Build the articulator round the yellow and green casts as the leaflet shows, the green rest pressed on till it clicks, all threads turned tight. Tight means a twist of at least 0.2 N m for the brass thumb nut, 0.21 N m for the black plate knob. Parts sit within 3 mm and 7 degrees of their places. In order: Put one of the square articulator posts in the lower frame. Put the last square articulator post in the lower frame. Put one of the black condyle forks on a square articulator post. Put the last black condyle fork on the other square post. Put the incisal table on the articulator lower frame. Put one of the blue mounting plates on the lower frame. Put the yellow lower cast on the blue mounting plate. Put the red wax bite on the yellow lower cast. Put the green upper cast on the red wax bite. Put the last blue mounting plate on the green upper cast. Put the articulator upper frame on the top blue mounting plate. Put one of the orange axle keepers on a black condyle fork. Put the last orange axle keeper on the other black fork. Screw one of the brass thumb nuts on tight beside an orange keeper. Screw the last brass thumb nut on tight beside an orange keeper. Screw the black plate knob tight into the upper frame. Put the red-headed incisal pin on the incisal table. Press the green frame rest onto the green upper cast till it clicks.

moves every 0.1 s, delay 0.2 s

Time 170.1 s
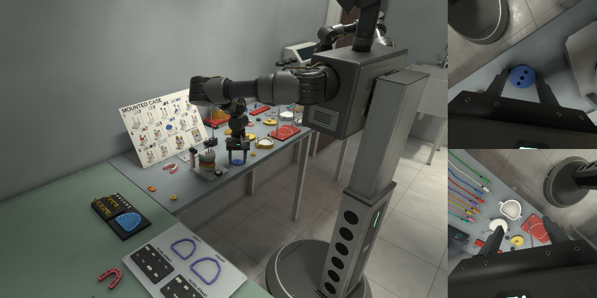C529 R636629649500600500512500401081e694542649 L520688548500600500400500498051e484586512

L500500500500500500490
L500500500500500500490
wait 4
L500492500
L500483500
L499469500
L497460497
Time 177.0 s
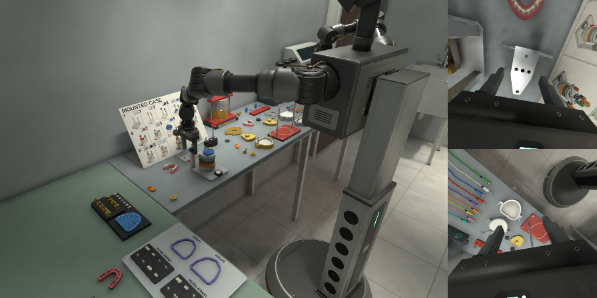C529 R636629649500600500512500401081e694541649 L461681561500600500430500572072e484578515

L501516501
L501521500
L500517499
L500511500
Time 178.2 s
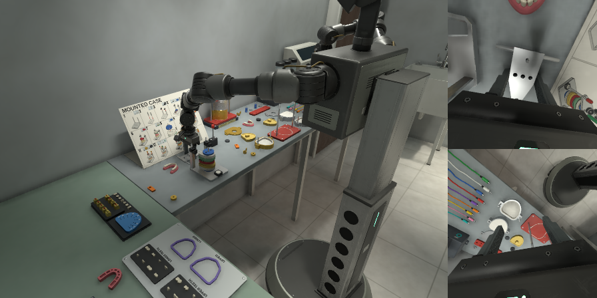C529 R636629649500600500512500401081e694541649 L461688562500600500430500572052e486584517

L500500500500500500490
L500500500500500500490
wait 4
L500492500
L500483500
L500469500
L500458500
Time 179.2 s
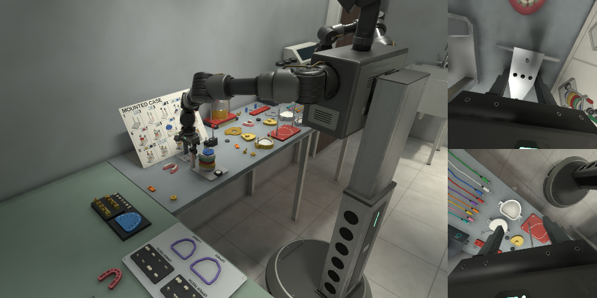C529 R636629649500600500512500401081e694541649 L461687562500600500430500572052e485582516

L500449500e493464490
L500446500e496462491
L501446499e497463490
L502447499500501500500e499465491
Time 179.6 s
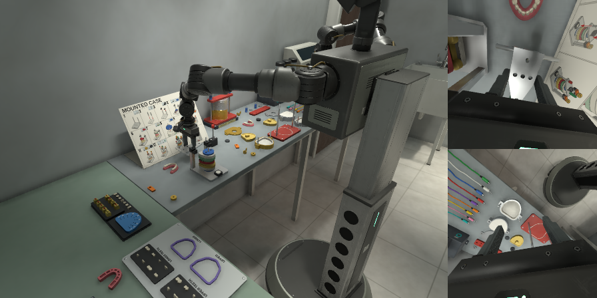C529 R636629649500600500512500401081e694542649 L461669562500600500430500572052e483570512

L506452493500506500500
L510459486500514500500
L516471478500527500500
L520483474499539500500
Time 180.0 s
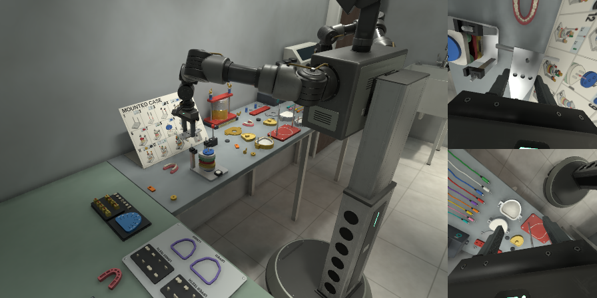C529 R636629649500600500512500401081e694542649 L463650560500600500436500577052e482557505

L524492469499546499500
L526496467500548499500
L527498465500548499500
L528498465500548499500
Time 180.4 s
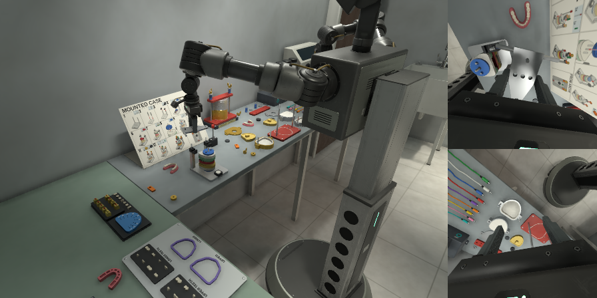C529 R636629649500600500512500401081e694542649 L472646549500600500485500599052e480552493

L528500465499548499500
L527502467500547500500
L522509472500540500500
L517514478500531499500
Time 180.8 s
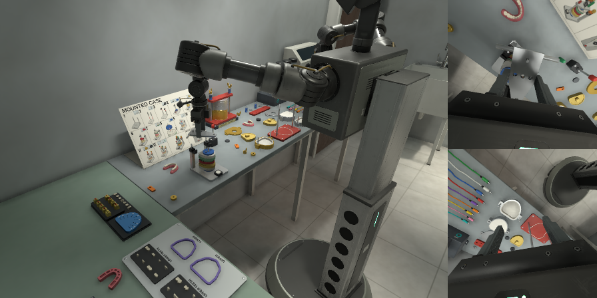C529 R636629649500600500512500401081e694542649 L481646537500600500540500592052e479550481

L510515487499518499500
L505512493
L502508499e498509499
L501506500e498510498
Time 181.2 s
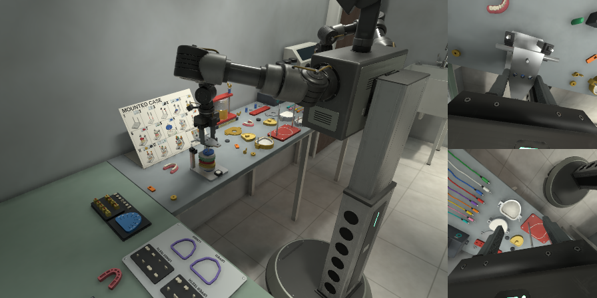C529 R636629649500600500512500401081e694542649 L487651530501600499570500572052e479553477

L500504500e498510497
L500503499e499508499
hold
hold
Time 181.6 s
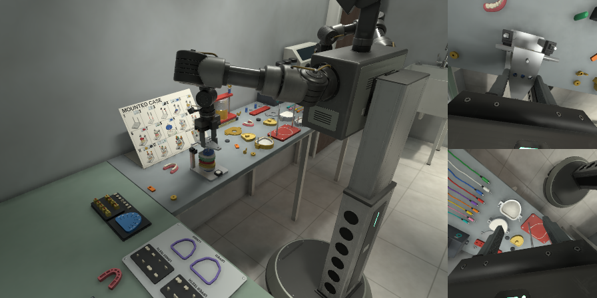C529 R636629649500600500512500401081e694542649 L487653530501600499570500571052e478557476

hold
L500502500
L500504500
L500508500
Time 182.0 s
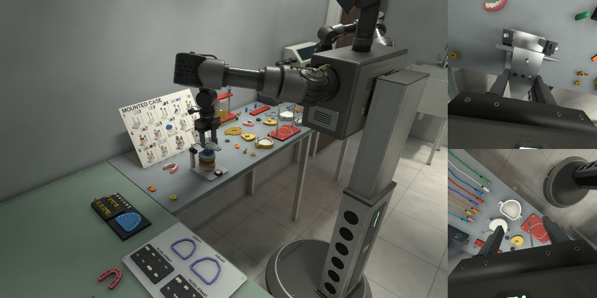C529 R636629649500600500512500401081e694542649 L487653530501600499570500572052e478557476

L500510500
L501513500
L501514500
L500513500
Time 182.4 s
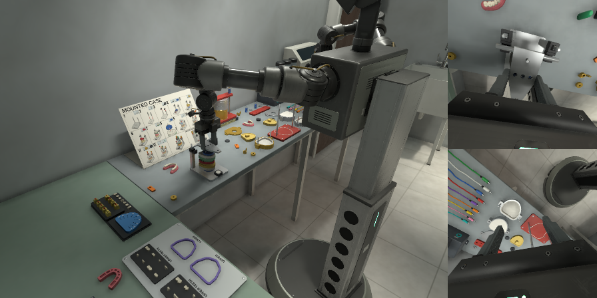C529 R636629649500600500512500401081e694542649 L487658530501600499570500572052e478560477

L500510500
L500506500501500501500
hold
hold
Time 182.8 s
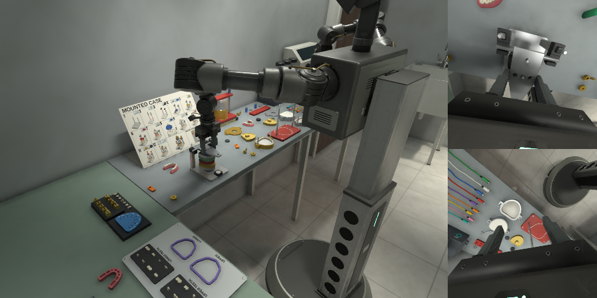C529 R636629649500600500512500401081e694542649 L487661530500600499570500572052e478562478

hold
hold
L500501500500500499510
hold
hold
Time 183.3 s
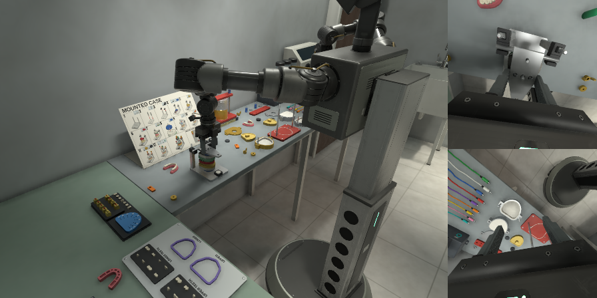C529 R636629649500600500512500401081e694542649 L487661530500600499570500572052e478562478

hold
hold
hold
L501492501
L503485504500501500500
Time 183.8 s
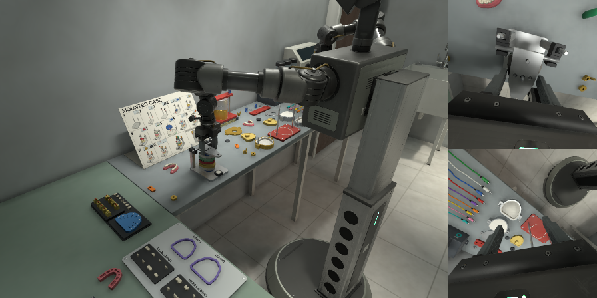C529 R636629649500600500512500401081e694542649 L487662530501600500570500572062e478562478

L509476515500504500500
L517473528500508501476
L526475544500512501500e506479546
L532481555500515500500
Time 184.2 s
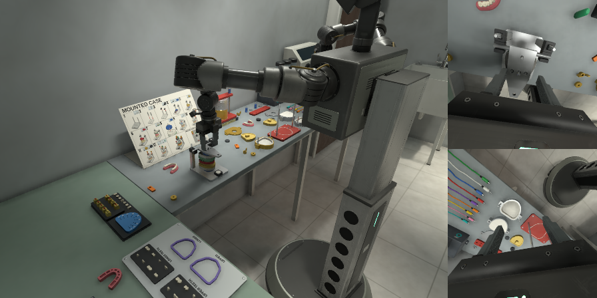C529 R636629649500600500512500401081e694542649 L490654535500600500573500568062e478558482

L536492561500517500500
L537501563500517500500
L536515560500517500500
L534525558500517500500e524515566
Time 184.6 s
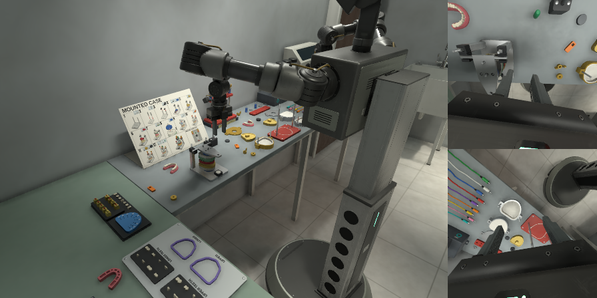C529 R636629649500600500512500401081e694542649 L503650556500600499586501552038e483554506

L532535555500517500500e528522564
L530539552501516500500e529526557
L526542544501514500500
L520543535501512500500
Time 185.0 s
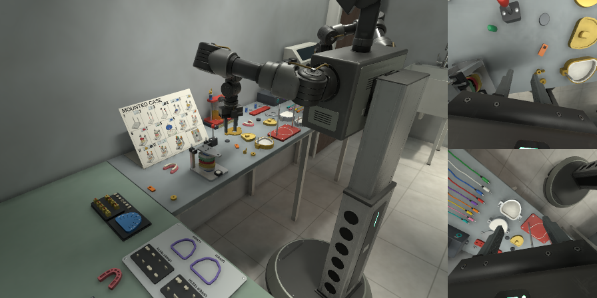C529 R636629649500600500512500401081e694542649 L515661578500600499595500532038e493561530

L513542523501508500500
L507538513
L502531505
L500523502
